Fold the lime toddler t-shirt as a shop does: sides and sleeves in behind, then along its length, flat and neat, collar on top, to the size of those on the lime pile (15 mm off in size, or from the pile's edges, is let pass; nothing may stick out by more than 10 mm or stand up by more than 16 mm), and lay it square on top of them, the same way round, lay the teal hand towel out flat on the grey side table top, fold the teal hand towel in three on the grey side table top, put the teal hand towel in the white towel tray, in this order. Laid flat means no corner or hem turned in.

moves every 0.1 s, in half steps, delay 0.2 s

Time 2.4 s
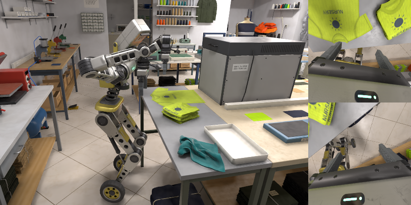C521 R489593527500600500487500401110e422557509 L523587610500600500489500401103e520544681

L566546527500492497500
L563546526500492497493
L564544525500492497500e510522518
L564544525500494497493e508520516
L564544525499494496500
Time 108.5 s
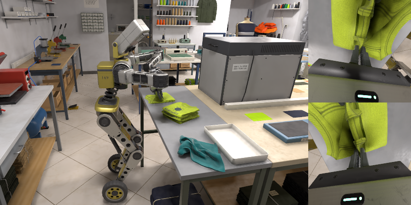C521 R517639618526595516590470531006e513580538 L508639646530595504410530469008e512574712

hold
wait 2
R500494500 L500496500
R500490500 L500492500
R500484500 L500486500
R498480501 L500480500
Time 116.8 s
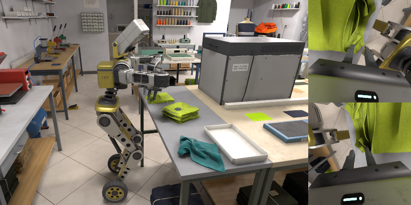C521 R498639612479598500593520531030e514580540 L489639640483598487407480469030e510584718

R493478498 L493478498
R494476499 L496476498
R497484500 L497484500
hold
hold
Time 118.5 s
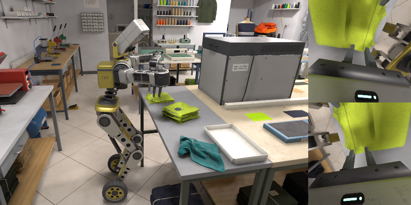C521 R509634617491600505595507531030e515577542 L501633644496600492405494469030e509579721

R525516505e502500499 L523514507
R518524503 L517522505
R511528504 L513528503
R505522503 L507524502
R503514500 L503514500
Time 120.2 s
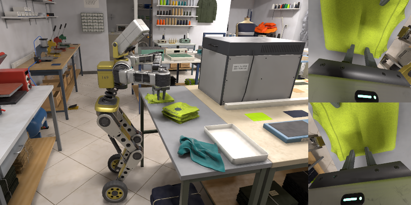C521 R517640619497600506595501531030e516580543 L508640646502600493405499470030e509581722

R500502500 L500504500
L500504500
L500504500
R500502500
L500504500
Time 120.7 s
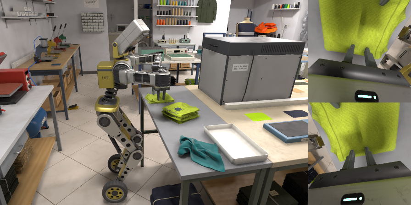C521 R517641619497600506595501531030e516580543 L508641646502600493405499470031e509581722

hold
R500502500 L500504500
hold
L500502500
hold
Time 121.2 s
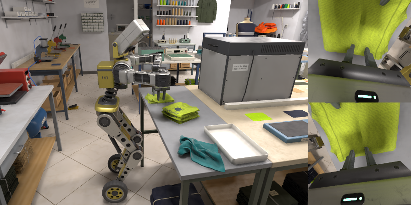C521 R517641619497600506595501531030e516580543 L508642646502600493405500470031e509582722

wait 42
L500502500
R500502500
L500504500
R500502500 L502504499
R500502500 L502504499
L500504500
R498502501
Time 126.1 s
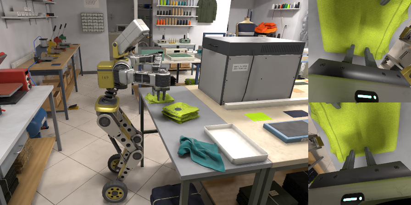C521 R517641619497600506595501531030e516580543 L508642646502600493405499469030e509582722

hold
R500502500 L500502500
hold
R500502500 L500504500
R500504500
hold
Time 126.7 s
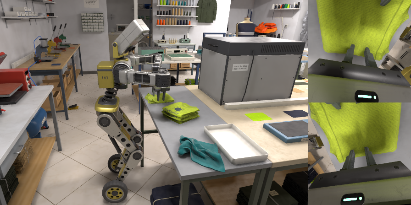C521 R517642619497600506595501531030e516581543 L508643646502600493405500470030e509582722

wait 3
R500502500 L500504500
hold
hold
R500502500
R500504500
hold
R500506500
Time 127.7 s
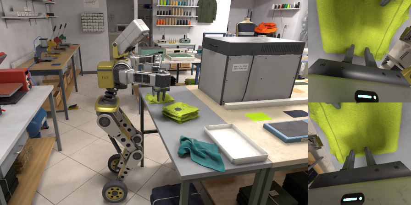C521 R517643619497600506595501531030e516581543 L508643646502600493405500470030e509583722

hold
R500506500
hold
R497504500500502500500 L497502500500502500500
R496504501500504500500 L494502499500504500500
R491504502 L493502501
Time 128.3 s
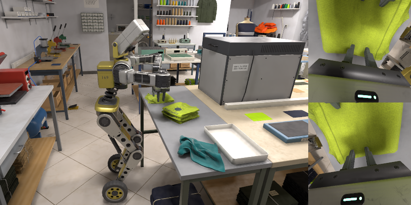C521 R517643619498600506595500531030e516581543 L508643646502600493405500470030e509583722

R488504502500502500500 L491504502500502500500
R486504501500502500500 L490504503500502500500
R484504503501504502500 L485502504501504502500
R483504504 L484502505
R481504502498504501500 L484502505500502500500
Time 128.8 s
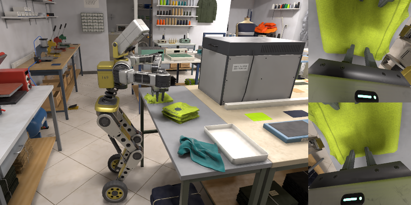C521 R514643619498600507596500528030e516582544 L506643646502600493404500472031e509583722

R478504502 L481504505500504500500
R474504503 L478504505
R473504504500502500500 L478502505501502502500
R473504504500504500500 L477502506501502502500
R471504506 L475502507500504500500
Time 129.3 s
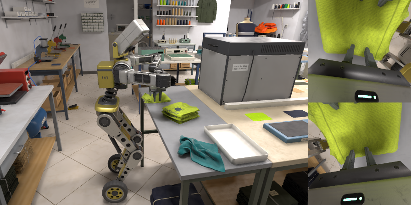C521 R509643620498600507597500526030e517582545 L501643648502600493403500475031e508583723

R473504504500502503500 L475504507
R474504503500502503500 L478504505500502503500
R481504502 L484502503
R487504503 L490502503
hold
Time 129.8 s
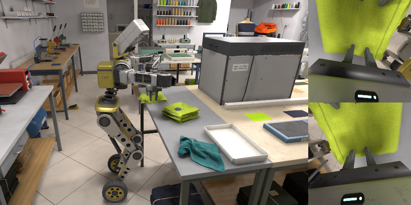C521 R502643621498600507597500523030e518582547 L495643649501600493403500477031e508583723

hold
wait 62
R497504500 L497502500
R496504498
R493504498 L493504498
R490504498 L490504498
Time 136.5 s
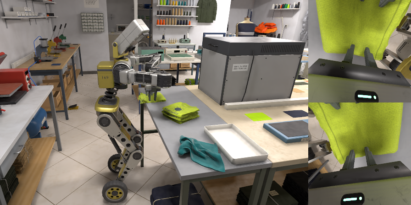C521 R501643622498600507597500523030e518582548 L494643649501600493403500477031e508583723

R489504496 L490502498
R490504498 L492502499
R493504498 L493502498
R493502498500502500503 L494502499500502500503
R496494498 L497494500
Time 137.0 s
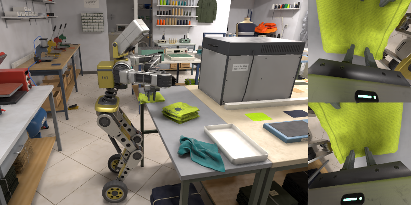C521 R499643621498600507597500523030e518582548 L492643649501600493403500477031e509583722

R499484498498500501504 L498484501500500500504
R503470497 L501468502
R506456498500500500500 L503456503
R506450498e494464492 L503450503
R504452499500500500503 L503454503500500500503
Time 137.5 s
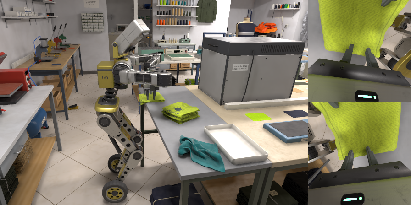C521 R498638621498600507597501523037e517579547 L492638649501600493403500477037e508579723

R504466499 L505466503
R504480499 L503478503
R502490499 L501490502
L500498500
hold
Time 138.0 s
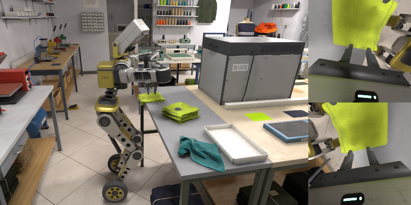C521 R500629620498600507597501523040e516573546 L493628650502600493403500477040e507574724

hold
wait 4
B494500500
B483500501
B470500503
B458500504
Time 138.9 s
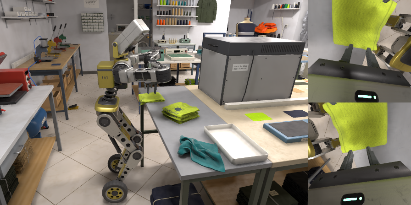C521 R499629620498600507597501523040e516573546 L492629650501600493403500477040e506574724

B448500505
B442500505
B438499506
B438499506
B442500505
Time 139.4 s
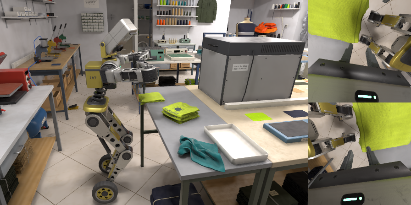C521 R472629619498600507597501524040e487573545 L465628648502600493403500476040e474574723

B449500505
B458500504
B469500503
B482500501
hold
